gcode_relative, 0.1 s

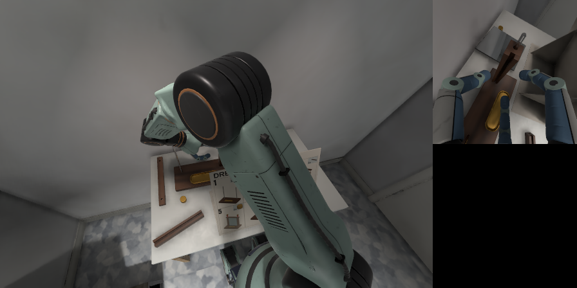R 435 88 203, 5 -73 -68, -99 4 -12, 58, tips 0 -37 146, 32 18 146, -32 18 146. Base. Camera 44 188 759, 58 -18 -80, -30 -96 0

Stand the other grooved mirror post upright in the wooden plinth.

G91 G1 X-6.3 Y8.6 Z-4.8 A0.7 B-3.2 C-2.5 S58.4
